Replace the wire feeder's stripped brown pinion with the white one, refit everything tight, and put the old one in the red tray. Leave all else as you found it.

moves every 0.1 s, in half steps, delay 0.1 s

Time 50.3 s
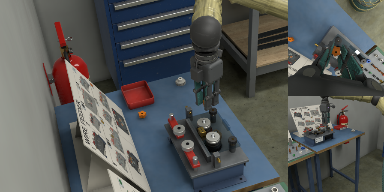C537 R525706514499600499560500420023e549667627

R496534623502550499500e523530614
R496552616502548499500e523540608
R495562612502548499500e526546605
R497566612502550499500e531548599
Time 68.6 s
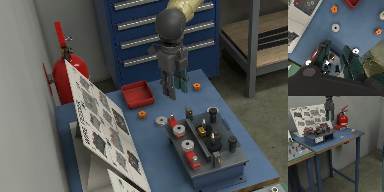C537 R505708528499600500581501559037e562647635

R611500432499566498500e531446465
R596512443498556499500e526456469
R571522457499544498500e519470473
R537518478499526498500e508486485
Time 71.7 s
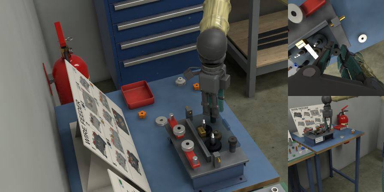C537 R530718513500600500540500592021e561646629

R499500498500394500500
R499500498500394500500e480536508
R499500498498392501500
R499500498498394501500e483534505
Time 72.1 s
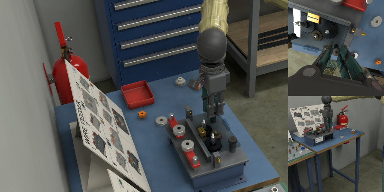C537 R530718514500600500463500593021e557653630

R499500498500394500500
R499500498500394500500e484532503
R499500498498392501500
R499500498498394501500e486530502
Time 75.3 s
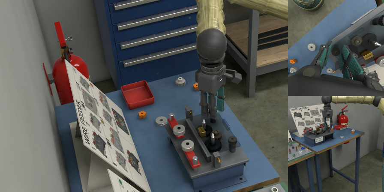C537 R529718513500600500435500424032e549670632

R501500498500604500500e508480500
R501498498500604500500
R502500499500604500500e510478499
R500498500500604500500
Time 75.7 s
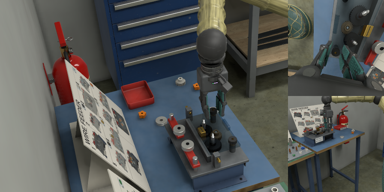C537 R529718513500600500400500491032e551665632

R500498500500604500500e512476498
R500498500500604500500
R502500499500604500500e511474496
R502498499500606500500
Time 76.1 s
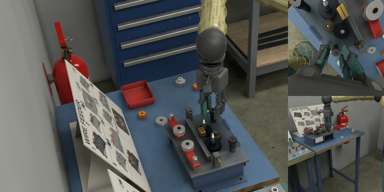C537 R529718513500600500423500564032e554659631

R502500499500608500500e515470495
R500498500500608500500
R500498500500608500500e517470495
R501498498500608500500
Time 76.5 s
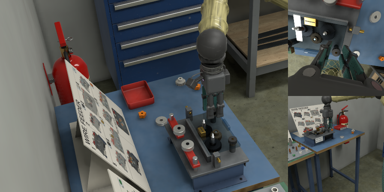C537 R529718513500600500493500600032e557652630

R501500498500610500500e519466492
R502498499500608500500
R502500499500608500500e522464491
R500498500500604500468
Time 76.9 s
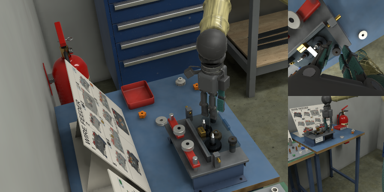C537 R529718513500600500568500574032e561645628

R500500500500536500500e508490498
R500498500500450500500
R499498498500402500500e477538513
R499498498498390501500
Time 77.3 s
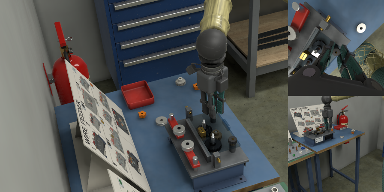C537 R529718514500600501572500570020e563642627

R499498498498388501500e474542512
R499498498500388500500
R499498498500388500500e478538509
R499498498498388501500
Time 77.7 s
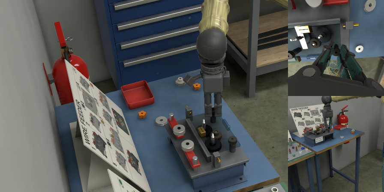C537 R530718514500600500498500600020e558650630

R499498498498388501500e481536506
R499498498500390500500e483536505
R499498496500392500500
R499498496498392501500e484532503
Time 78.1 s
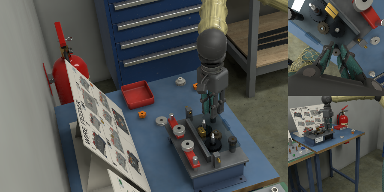C537 R530718514500600501427500568020e554657631

R499498496498392501500
R499498498498394501500e486530502
R499498498498394501500
R499498498498394501500e488530502
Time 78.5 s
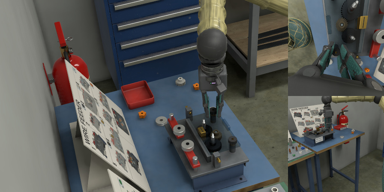C537 R529718514500600501400500497020e551663632

R501498496498392501500
R501498496500392500500e487528500
R501498496500392500500
R501498496499392498500e490526501
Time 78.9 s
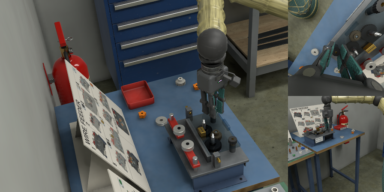C537 R529718513499600501432500427020e549669632

R501498498499394498500
R501498498499394498500e491524499
R501498498500394500500
R501498498500392500500e491524499
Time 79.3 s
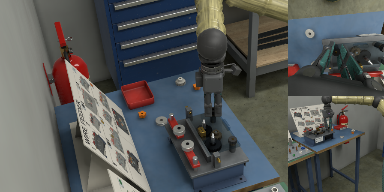C537 R529718513500600500503500400020e547673632

R501498496500394500500
R501498498500394500500e491524497
R501498498500392500500
R501498498499420498500
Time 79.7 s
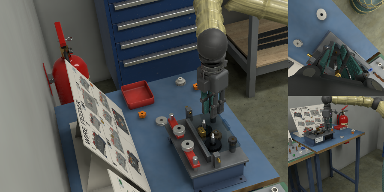C537 R529717513500600500572501431020e546678631

R501498498500462500500
hold
hold
R502500499500500500500
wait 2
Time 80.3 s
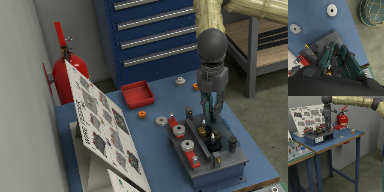C537 R529717513500600500587500451020e545679631

hold
R501498498500542500512
R501498498500584500500e504486501
R501498498500602500500
R499500498500604500500e507482502
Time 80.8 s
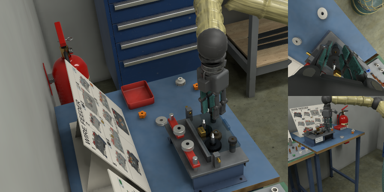C537 R530717513500600500561500421032e546677631

R498500501500604500500
R500498500500604500500e507482502
R502498499500604500500
R502500499500604500500e507482504
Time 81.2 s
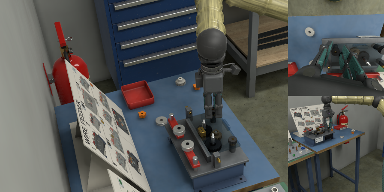C537 R529717513500600500488500401032e547673632

R502498499500604500500
R500498500500606500500e508478500
R502498499500604500500
R502500499500604500500e510478499
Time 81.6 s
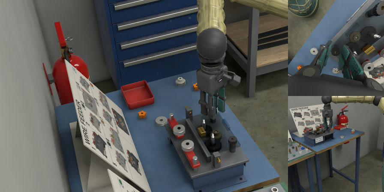C537 R529717513500600500421500438032e549668632

R500498500500604500500
R499498498500604500500e510478499
R499498498500604500500
R500500500500604500500e512474498
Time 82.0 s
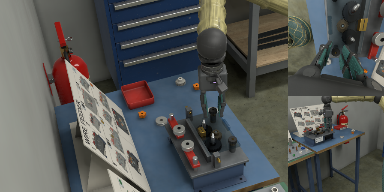C537 R529717513500600500401500511032e552663632

R502498499500604500500
R502498499500604500500e514474498
R502498499500604500500
R500500500500608500500e513472496
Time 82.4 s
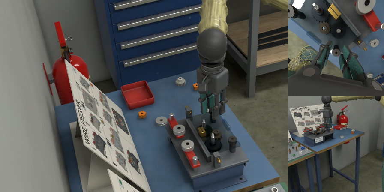C537 R529718513500600500437500578032e555657631

R500498500500608500500
R502500499500608500500e517468495
R502500499500610500500
R502498499500610500500e520466492
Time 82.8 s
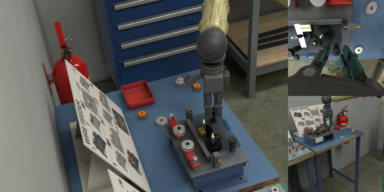C537 R529718513500600500513500599032e558650630

R500496500500608500500
R501500498500608500500e524462489
R501498498500602500468
R502498499500536500500e508490498
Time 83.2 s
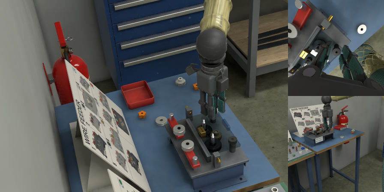C537 R529718513500600500581500558032e563642627

R500498500498450501500
R498500501498402501500e476538516
R498500499500390500500e473542515
R499500498500388500500
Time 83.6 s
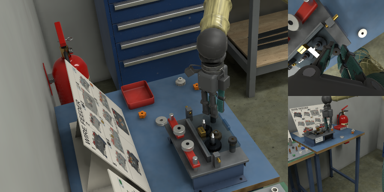C537 R530717513500600500556500583021e562643628

R499500498500388500500e478540509
R499500498498388501500
R497500497498388501500e480538508
R499500496499388502500e479538506
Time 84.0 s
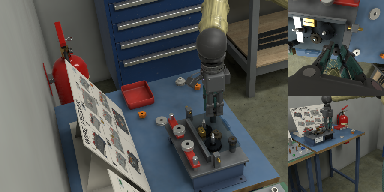C537 R530717514500600500478500598021e558651630

R499500496498390501500
R499500496498392501500e483534505
R499500496498394501500
R499500496498392501500e484532503
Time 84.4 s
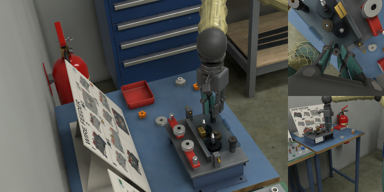C537 R530717514500600501415500552021e554658631

R499500496498394501500
R501500496498394501500e486532502
R501500496498392501500
R501500496498392501500e487528500
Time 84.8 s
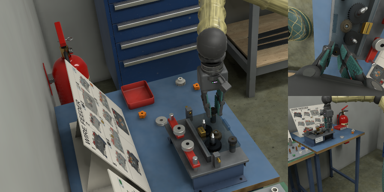C537 R529717514500600501403500477021e551664632

R501500496498394501500
R501500496498394501500e489526499
R503500495500394500500
R503500495499394498500e489528499
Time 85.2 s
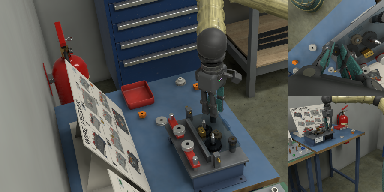C537 R529717514500600501447500415021e549669632

R503500495499392498500
R503500497499392498500e491524497
R503500497498394501500
R503500497500394500500e491524499
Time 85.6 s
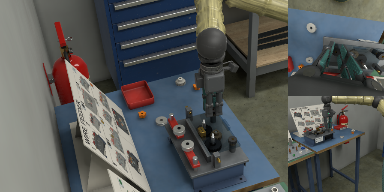C537 R529717513500600500522500403021e547673631

R503500497500394500500
R503500497499394498500e491524499
R501500498499420498500
R502500499499462498500
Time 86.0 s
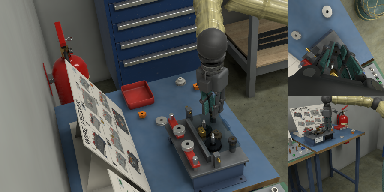C537 R529717513500600500583501444021e546678631

hold
hold
R502500499500542500511e502496499
R502500499500586500500
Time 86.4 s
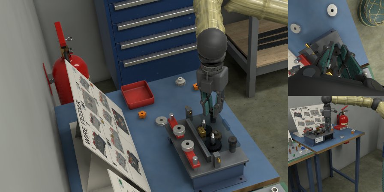C537 R529717513500600500586500448021e545678631

R502500499499602498500e506486505
R500498500498604501500
R500500500500604500500e507482502
R501498498500604500500
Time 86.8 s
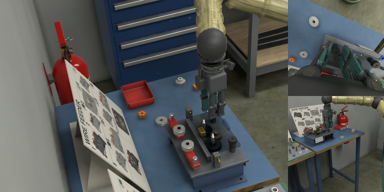C537 R529717513500600500526500404032e547675632

R501500498500604500500e506482500
R500498500500604500500
R500500500500604500500e509480501
R502498499500604500500
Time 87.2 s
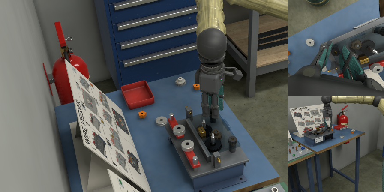C537 R529717513500600500451500413032e548671632

R502498499500604500500e509480501
R502498499500604500500
R500500500500604500500e508480500
R502500499500604500500
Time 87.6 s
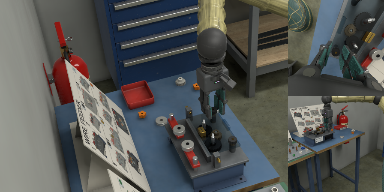C537 R529717513500600500404500473032e550666632

R500500500500604500500e512474498
R500498500500604500500
R502498499500604500500e512474498
R502498499500604500500
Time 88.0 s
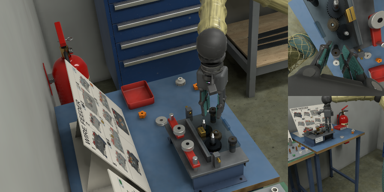C537 R529717513500600500412500548032e553660631

R499500498500606500500e513474496
R501498498500606500500
R502498499500608500500e515470495
R502498499500608500500
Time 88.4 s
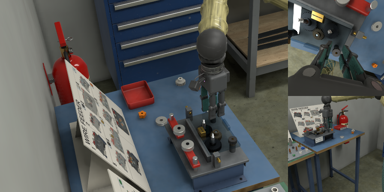C537 R529717513500600500473500596032e556654630

R500500500500608500500e519468494
R500498500500608500500
R500498500500608500500e522464491
R502498499498608501500
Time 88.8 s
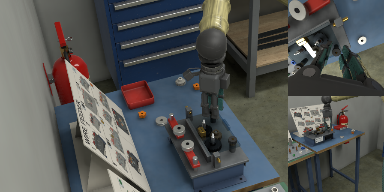C537 R529717513500600500552500586032e560646629

R502498499500602500468e524464489
R502498499500536500500
R499500498500450500500e486522509
R498502501500404500500
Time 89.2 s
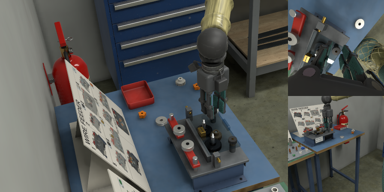C537 R530717513500600500583500556032e564640627

R498500501500392500500e474542512
R499498498498390501500
R499498498500390500500e476540510
R499498498500392500500
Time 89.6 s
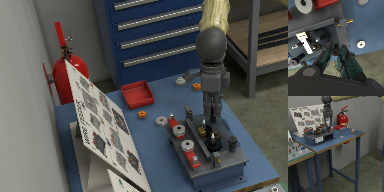C537 R530717514500600500517500599021e560648630

R499498498498392501500e481534508
R499498498498390501500e481536506
R499498498500392500500
R499498496498394501500e485530505
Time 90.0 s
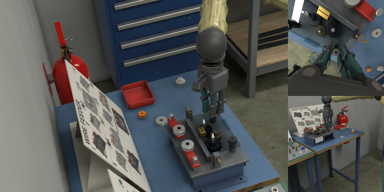C537 R530717514500600500440500580021e555656631

R501498496498396501500
R499498496498396501500e486530502
R499498498498396501500
R501498496498396501500e486530502
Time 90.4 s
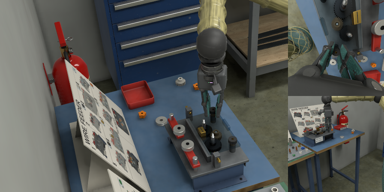C537 R529717514500600501401500515021e552661632

R501498496498396501500
R501498496498394501500e488528502
R501498496498396501500
R501498498500396500500e490526501
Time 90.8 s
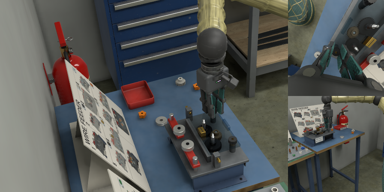C537 R529717514500600501419500441021e550667632

R501498496500396500500
R501498496499396498500e491524499
R501498496499394498500
R501498496500394500500e491522499
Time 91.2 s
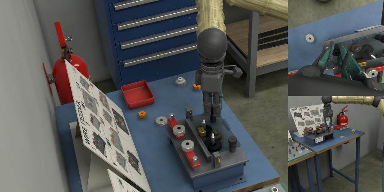C537 R529717513500600500484500401021e548672632

R501498498500396500500
R501498498500396500500e491524499
R501498498500396500500
R501498498500396500500
